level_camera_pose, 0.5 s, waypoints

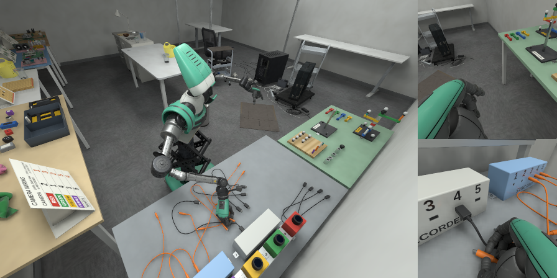R 147 969 399, 45 87 -19, -38 -1 -92, 0, tips 18 35 107, 19 56 109, 6 44 74, -10 40 66, -21 39 60. L 442 756 1320, 33 87 -36, -75 1 -67, 72, tips 15 12 123, 15 -106 124, 6 -43 75, -10 -40 66, -21 -39 60. Base. Camera 1748, 2 68 74, 100 -2 0
R537742350545587481462499408000t500500500i500500500m500500500r500500500l500500500 L611689580533587464425501433072t500500500i500500500m500500500r500500500l500500500 B500500500

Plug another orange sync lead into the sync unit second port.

R537743350546587481462500408000t501507496i501492495m500500495r500500495l501500496 L611689580533587464425501433071r500500501 B499500500
